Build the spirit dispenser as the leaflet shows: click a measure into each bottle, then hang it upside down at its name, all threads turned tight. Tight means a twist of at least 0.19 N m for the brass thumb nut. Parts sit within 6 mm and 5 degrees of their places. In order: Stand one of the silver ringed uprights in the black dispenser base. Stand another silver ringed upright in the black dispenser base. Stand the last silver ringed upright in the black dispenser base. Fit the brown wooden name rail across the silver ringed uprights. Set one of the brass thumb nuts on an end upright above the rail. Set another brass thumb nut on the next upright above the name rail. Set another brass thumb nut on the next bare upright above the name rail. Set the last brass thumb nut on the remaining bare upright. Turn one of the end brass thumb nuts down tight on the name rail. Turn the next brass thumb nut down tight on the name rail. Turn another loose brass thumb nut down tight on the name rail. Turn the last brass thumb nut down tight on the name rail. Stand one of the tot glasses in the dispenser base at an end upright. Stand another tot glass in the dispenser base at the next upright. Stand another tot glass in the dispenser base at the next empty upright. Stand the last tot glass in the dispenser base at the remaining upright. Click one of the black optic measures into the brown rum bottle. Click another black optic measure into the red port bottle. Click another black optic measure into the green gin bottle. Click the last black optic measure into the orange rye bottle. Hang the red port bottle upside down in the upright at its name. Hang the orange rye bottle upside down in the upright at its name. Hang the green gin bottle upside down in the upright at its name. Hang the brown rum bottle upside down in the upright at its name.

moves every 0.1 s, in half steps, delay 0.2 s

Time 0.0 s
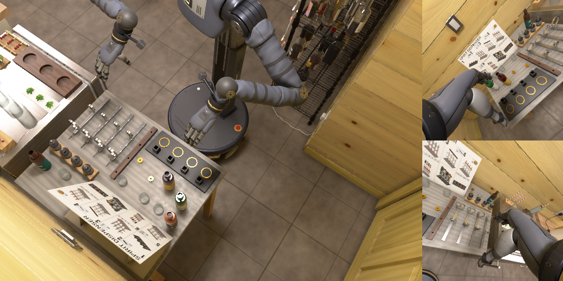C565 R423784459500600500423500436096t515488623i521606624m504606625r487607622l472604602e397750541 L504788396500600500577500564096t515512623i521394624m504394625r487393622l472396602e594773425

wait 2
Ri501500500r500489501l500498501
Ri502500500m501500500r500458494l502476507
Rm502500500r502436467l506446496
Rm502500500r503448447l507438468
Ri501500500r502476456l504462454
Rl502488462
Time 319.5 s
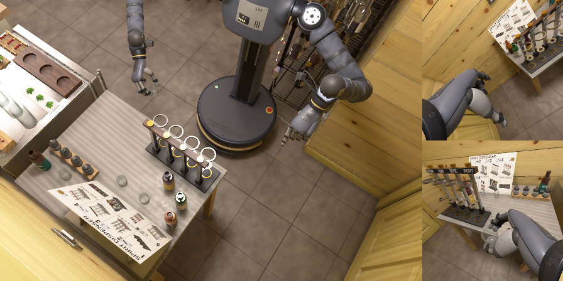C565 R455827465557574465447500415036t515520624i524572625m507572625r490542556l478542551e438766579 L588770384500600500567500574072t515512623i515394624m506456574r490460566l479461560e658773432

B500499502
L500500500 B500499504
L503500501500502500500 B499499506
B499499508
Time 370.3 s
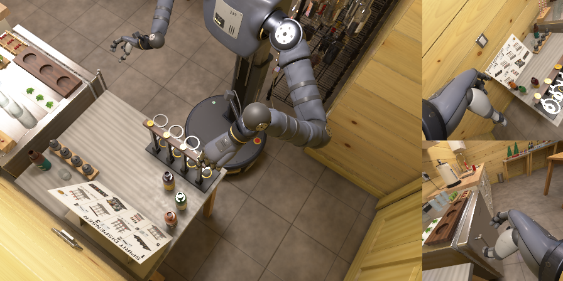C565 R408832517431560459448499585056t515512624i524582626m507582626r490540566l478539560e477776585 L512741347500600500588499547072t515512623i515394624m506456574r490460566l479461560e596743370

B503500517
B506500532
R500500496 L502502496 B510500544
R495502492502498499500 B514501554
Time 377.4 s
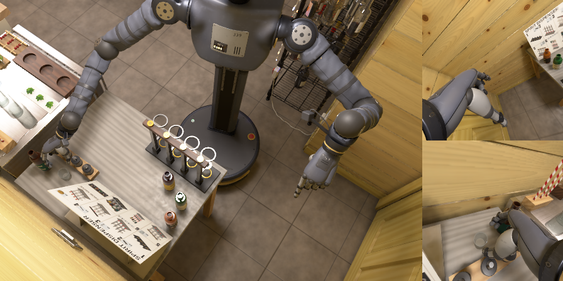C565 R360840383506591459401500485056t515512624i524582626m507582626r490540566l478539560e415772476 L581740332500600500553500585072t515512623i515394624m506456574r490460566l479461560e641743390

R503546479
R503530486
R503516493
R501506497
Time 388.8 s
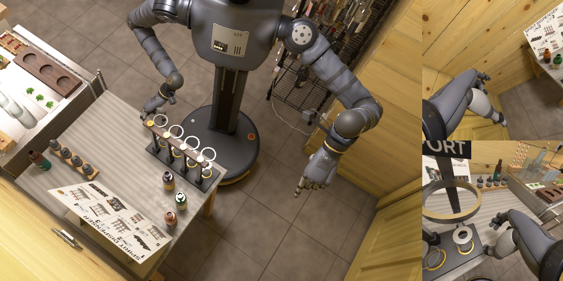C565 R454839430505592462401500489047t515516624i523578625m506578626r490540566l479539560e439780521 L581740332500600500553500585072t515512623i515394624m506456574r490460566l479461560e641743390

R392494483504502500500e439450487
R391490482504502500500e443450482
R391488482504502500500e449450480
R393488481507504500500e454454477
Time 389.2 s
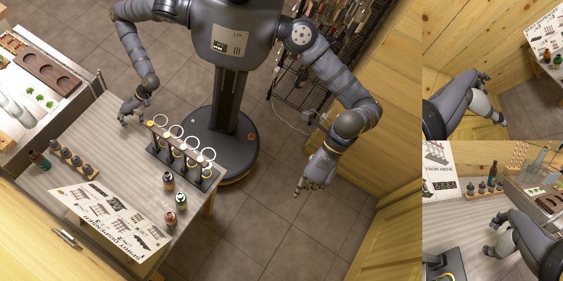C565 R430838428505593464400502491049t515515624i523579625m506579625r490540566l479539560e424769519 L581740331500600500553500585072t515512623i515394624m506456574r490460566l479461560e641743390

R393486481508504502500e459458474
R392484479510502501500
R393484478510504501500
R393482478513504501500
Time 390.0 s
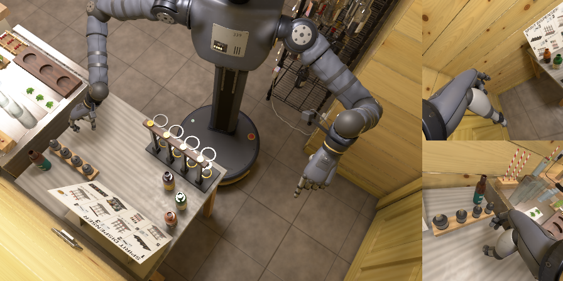C565 R382832419504598478400503496049t515515624i523579625m506579625r490540566l479539560e408755506 L581740331500600500553500585072t515512623i515394624m506456574r490460566l479461560e641743390

R400498469519504504500
R408508471519504504500
R434512475517504504500
R461514484511502502500
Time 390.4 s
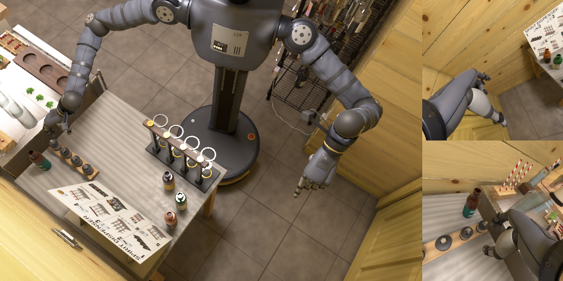C565 R358830413502600491400502499049t515515624i523579625m506579625r490540566l479539560e408761492 L581740332500600500553500585072t515512623i515394624m506456574r490460566l479461560e641743390

R482510495
R496502500502500503500
hold
hold
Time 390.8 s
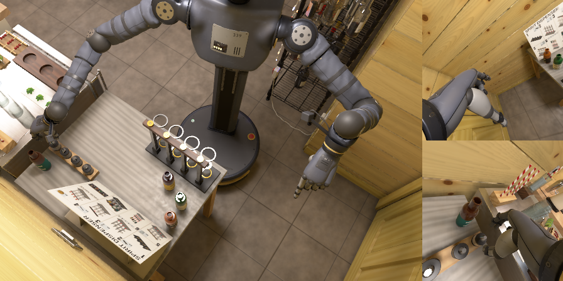C565 R348833409501600500400501501049t515515624i523579625m506579625r490540566l479539560e409764479 L581740331500600500553500585072t515512623i515394624m506456574r490460566l479461560e641743390

hold
hold
hold
hold
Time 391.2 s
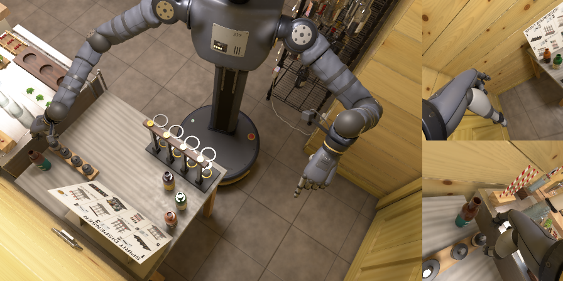C565 R348833409500600500400500501049t515515624i523579625m506579625r490540566l479539560e409764479 L581740331500600500553500585072t515512623i515394624m506456574r490460566l479461560e641743390

R501512502
R500528500
R501546497
R501560497
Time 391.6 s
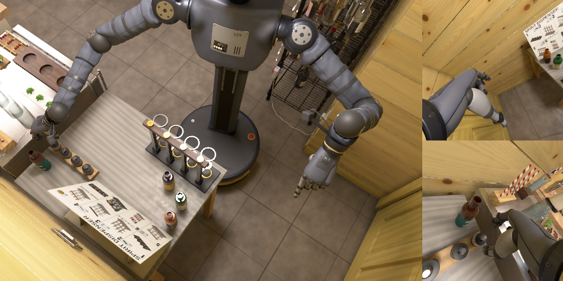C565 R348835409500600500400500501049t515515624i523579625m506579625r490540566l479539560e410765479 L581740332500600500553500585072t515512623i515394624m506456574r490460566l479461560e641743390

R502560499
R502550499
R500534500
R501520502
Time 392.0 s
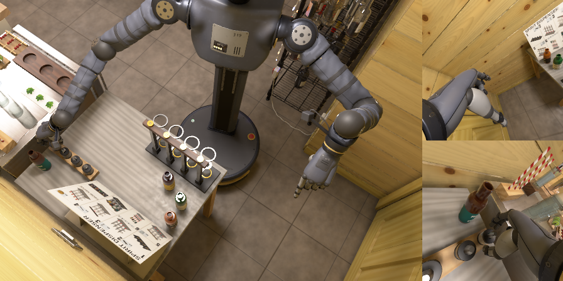C565 R348847409500600500400500501049t515515624i523579625m506579625r490540566l479539560e413770474 L581740331500600500553500585072t515512623i515394624m506456574r490460566l479461560e641743390

R500508500
hold
hold
hold
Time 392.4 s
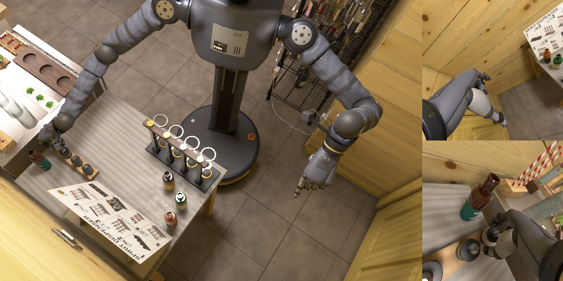C565 R348851409500600500400500501049t515515624i523579625m506579625r490540566l479539560e415772471 L581740331500600500553500585072t515512623i515394624m506456574r490460566l479461560e641743390

hold
Rt500506500i500495500m500495500
hold
Ri500495500m500495500
Rt500504500i500495500m500495500
Rt500504500i500495500m500495500
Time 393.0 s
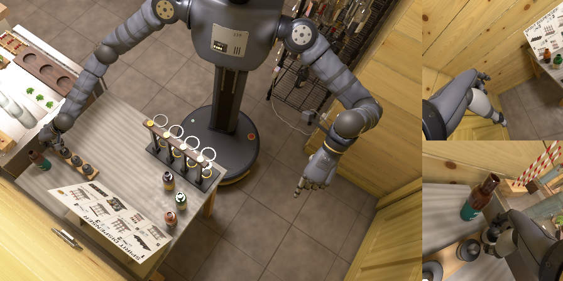C565 R348851409500600500400500501040t515520624i523574625m506575625r490540566l479539560e415772471 L581740331500600500553500585072t515512623i515394624m506456574r490460566l479461560e641743390

Ri500495500m500495500
Rt500504500i500495500m500495500
Rt500501500i500499500m500499500
Rt502523493i499489497m500490496r500500498l500500498
Rt505544480i498479492m499479490r500500497
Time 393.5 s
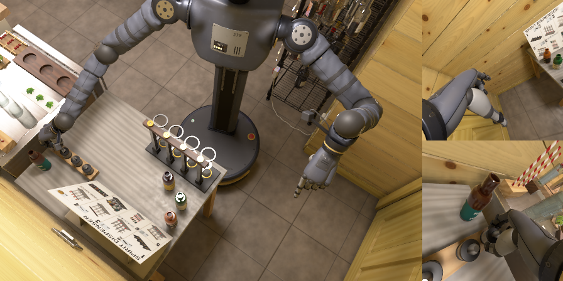C565 R348851409500600500400500501031t515523625i524569626m506569626r490540566l479539560e415772471 L581740331500600500553500585072t515512623i515394624m506456574r490460566l479461560e641743390

Rt508555466i496471487m499472485l501500497
Rt507553468r500500497
Rt507553468i498468487m500471485r500500497l501501497
Rt503549471i504467487m504473487
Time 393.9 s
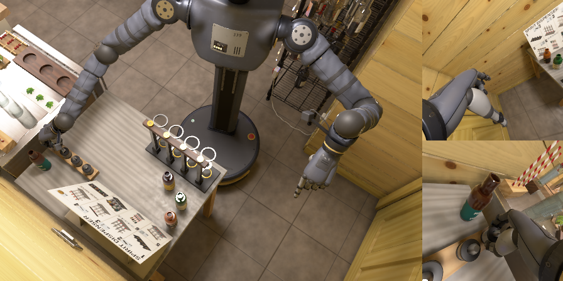C565 R348851409500600500400500501027t517527624i518569625m502568625r490540563l479539557e415772471 L581740331500600500553500585072t515512623i515394624m506456574r490460566l479461560e641743390

Rt498544477i504471489m503478490r500500497l500500498
Rt496540482i500476492m501481492l500500498
Rt498540481i496478492r500501497l500500498
Rm501479491l500501498
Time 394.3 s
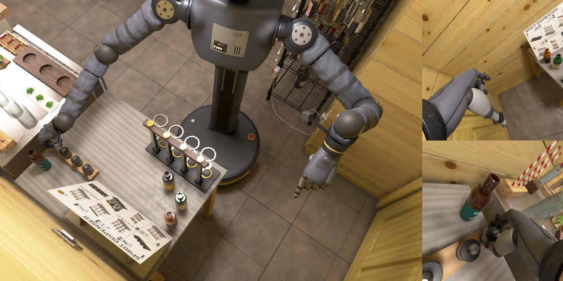C565 R348851409500600500400500501026t517527624i526567625m503567625r490540560l479540555e415772471 L581740331500600500553500585072t515512623i515394624m506456574r490460566l479461560e641743390

hold
Rt507541481i496479492m500476489r499501498l500501498
Rt508542480i496478492m501475489
Rt509543479i496477491m501475488l500501499
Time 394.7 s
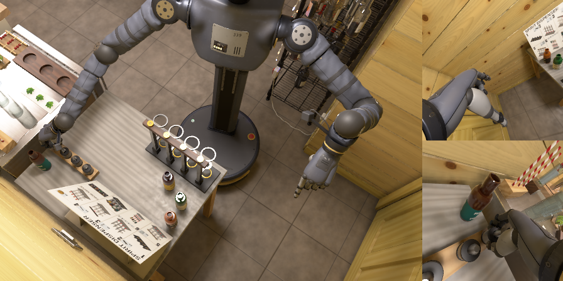C565 R348851409500600500400500501026t511527623i525567625m504569626r490541558l479541552e415772471 L581740331500600500553500585072t515512623i515394624m506456574r490460566l479461560e641743390

Rt509544478m500474488r500502499
Rt509545477i495476491
Rt509546476i495475490m500473487
Rl502496503
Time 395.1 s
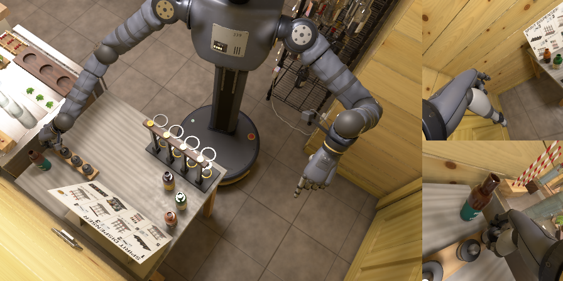C565 R348851409500600500400500501026t512527624i526566625m505569625r490543556l478542551e415772471 L581740331500600500553500585072t515512623i515394624m506456574r490460566l479461560e641743390

Ri495475490
hold
Rt510546476
hold
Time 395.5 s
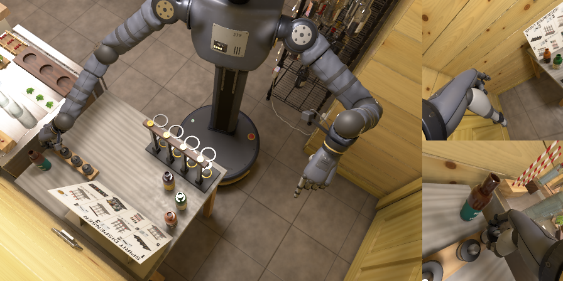C565 R348851409500600500400500501026t511527624i528565625m510570625r490543556l479538553e415772471 L581740331500600500553500585072t515512623i515394624m506456574r490460566l479461560e641743390

Rm495472486
hold
hold
hold
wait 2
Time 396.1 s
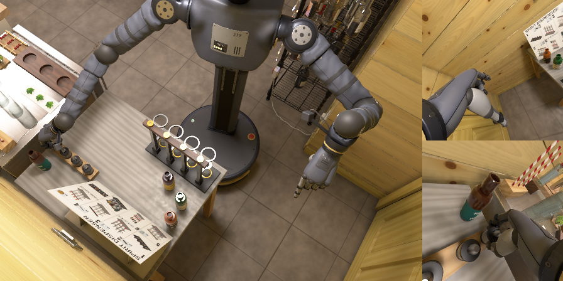C565 R348851409500600500400500501026t511527624i527565625m509569625r490543556l479538554e415772471 L581740331500600500553500585072t515512623i515394624m506456574r490460566l479461560e641743390

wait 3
R502492499
R502482499e489488512
R499464498
R500444496
R499428491503498501500
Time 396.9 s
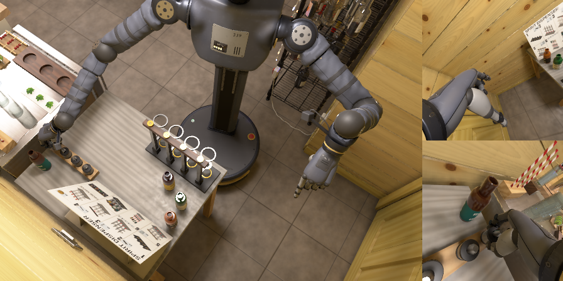C565 R348848409500600500400500501026t511527624i527565625m509569625r490543556l479538554e414771472 L581740331500600500553500585072t515512623i515394624m506456574r490460566l479461560e641743390

R496416483503496501500
R492408477503494501500
R489408471504494502500
R481414462501492502500
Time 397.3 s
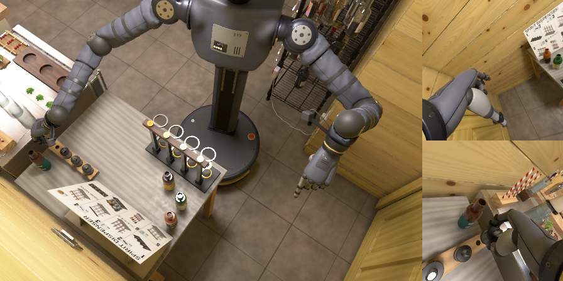C565 R348831406499600501400499499026t511527624i527565625m509569625r490543556l479538554e410765476 L581740331500600500553500585072t515512623i515394624m506456574r490460566l479461560e641743390

R474422455497490499500
R468442449496490498500
R467464448496490500500
R473486458496492500500
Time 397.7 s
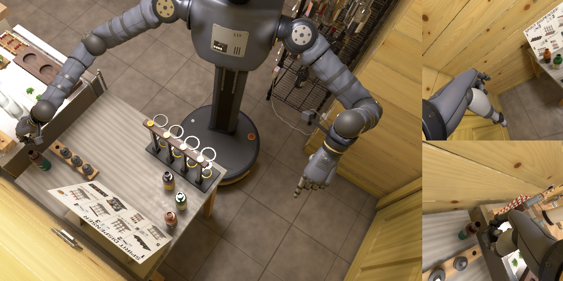C565 R343813397499600501400499493026t511527624i527565625m509569625r490543556l479538554e407760471 L581740331500600500553500585072t515512623i515394624m506456574r490460566l479461560e641743390

R483500473
R492502488
hold
hold
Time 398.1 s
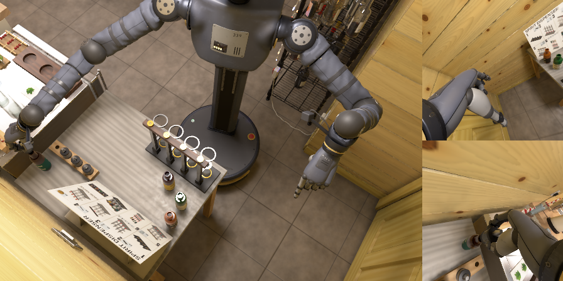C565 R338811389499600499401499488026t511527624i527565625m509569625r490543556l479538554e408757460 L581740331500600500553500585072t515512623i515394624m506456574r490460566l479461560e641743390

hold
R500500500
hold
hold
hold
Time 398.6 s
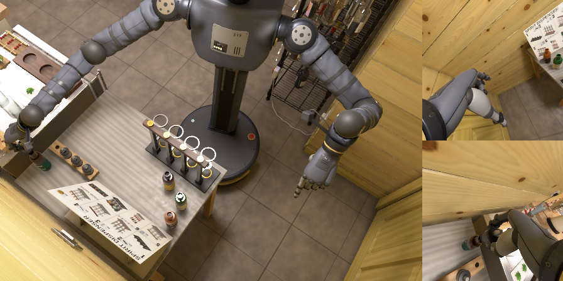C565 R338811389499600499401499488026t511527624i527565625m509569625r490543556l479538554e408757460 L581740331500600500553500585072t515512623i515394624m506456574r490460566l479461560e641743390

R500506500
R501514497
R501516497
R499514498
R500514500
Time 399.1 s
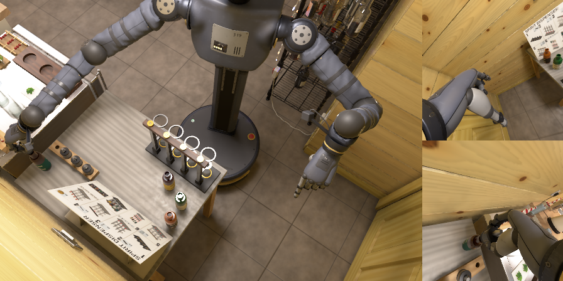C565 R338812389499600499401499488026t511527624i527565625m509569625r490543556l479538554e409758459 L581740332500600500553500585072t515512623i515394624m506456574r490460566l479461560e641743390

R501514502
hold
R500502500
hold
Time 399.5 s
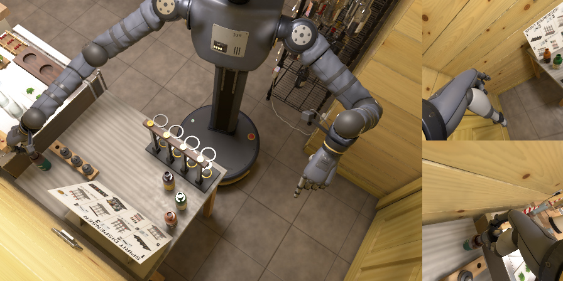C565 R337815389499600499401499488026t511527624i527565625m509569625r490543556l479538554e409759458 L581740331500600500553500585072t515512623i515394624m506456574r490460566l479461560e641743390

hold
R502512499
R500526500
R500530500
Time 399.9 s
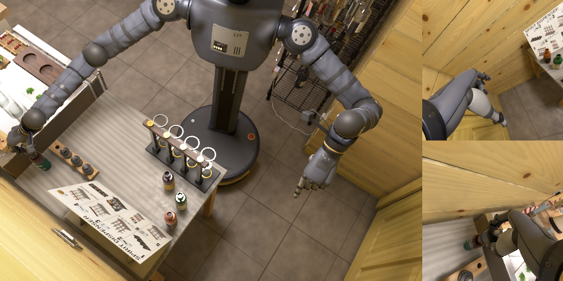C565 R337816389499600499401499488026t511527624i527565625m509569625r490543556l479538554e410759458 L581740331500600500553500585072t515512623i515394624m506456574r490460566l479461560e641743390

R503536501
R502538499
R499538498501498497500
hold
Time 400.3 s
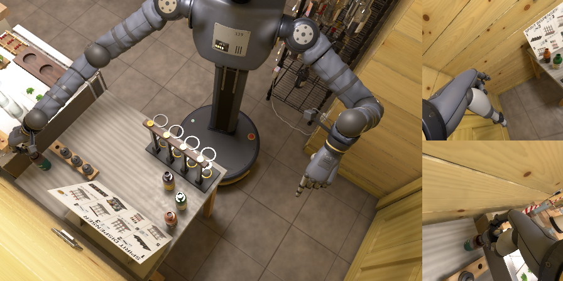C565 R337817389497600498401497488026t511527623i527565625m509570625r490543556l479538554e410759457 L582740332499600500553500585072t515512623i515394624m506456574r490460566l479461560e641743390

hold
R502546499
R502552499
R503552501
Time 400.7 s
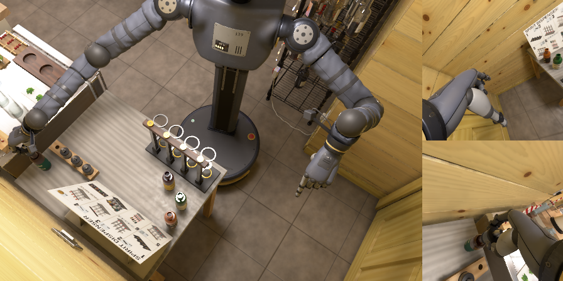C565 R337818389497600497401497488026t510526623i527564625m509569624r490543556l479538554e410759457 L582740332499600500553500585072t515512623i515394624m506456574r490460566l479461560e641743390

R502552499
hold
hold
R502538499t509537485i495483494m497479492l500500501
R502526499t503513497i498494498m499492498
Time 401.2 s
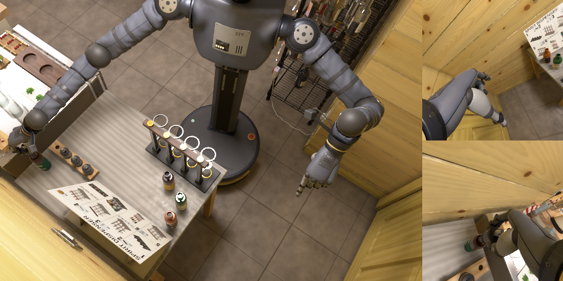C565 R337818389497600497401497488025t509526623i527564624m509569624r490543556l479538554e411760456 L582740332499600500553501585072t515512623i515394624m506456574r490460566l479461560e641743390

R500514500t500499500i500501500m500500501l501500500
R503504501t500498500i500502500m501502500l501500500
R503500501t501498500i500504500m501503500
Rt501497499i500504500m501503499
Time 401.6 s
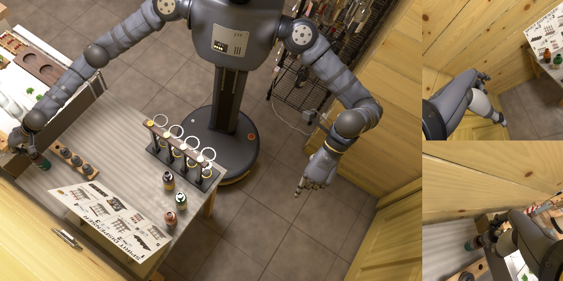C565 R337818388498600498401498488029t508524623i527565624m509570625r490544556l479538554e410760457 L581740332500600500553500585072t515512623i515394624m506456574r490460566l479461560e641743390

Rt504488500i500512500m499511500r500498503l500500503
Rt504491501i498511501m499513501r500499503
Rt504494501m497508501r500499505
Rt503500501i498502501m497500501r500499503
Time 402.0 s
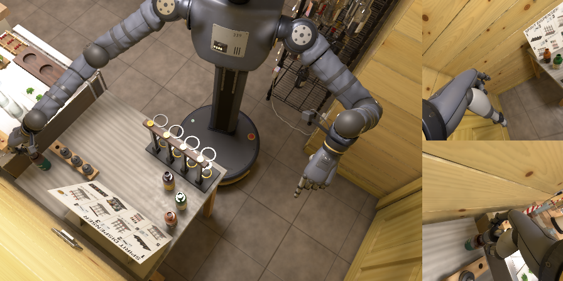C565 R338818388499600498401498487044t511517623i527574625m509578624r490542557l479538555e410760458 L581740331500600500553500585072t515512623i515394624m506456574r490460566l479461560e641743390

Ri499500500m498495500r500497504l500500501
Ri499500500r500498504
R501498502r500499505e494492502
R501488502r500500502l501501501
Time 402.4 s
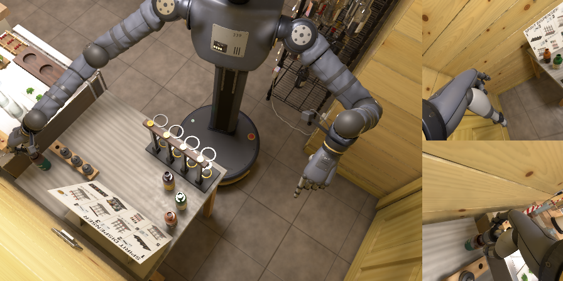C565 R337818388499600498401499487050t514514624i524578625m506581625r490540562l479538557e410760458 L581740331500600500553500585072t515512623i515394624m506456574r490460566l479461560e641743390

R498476501r500500502
R500458500l500501501
R503440498
R513436494500496500500l500501501
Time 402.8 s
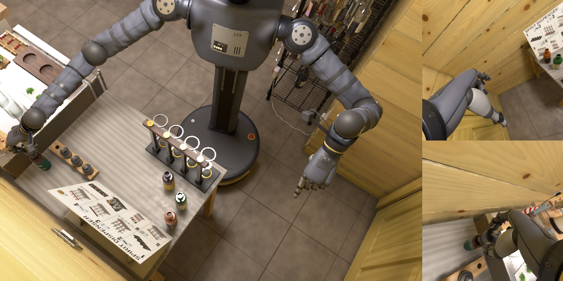C565 R338814389499600498401498487049t514515624i524579625m506579625r490540566l479538558e409758459 L581740331500600500553500585072t515512623i515394624m506456574r490460566l479461560e641743390

R527444490501492502500
R551468484502486503500
R575498476500480504500
R585526477500476504500
